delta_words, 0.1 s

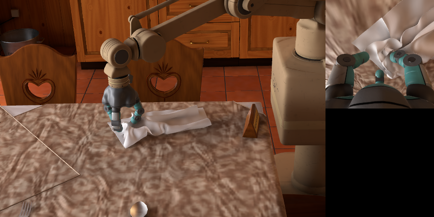R -163 795 1426, 0 100 0, 73 0 -68, 51, tips 0 -36 120, 31 18 119, -31 18 120. Camera 1603, -2 47 88, 100 5 0

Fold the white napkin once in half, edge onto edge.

R right 6 up 41 near 4 tipleft 1 open 5t500498500i503502500m498501500
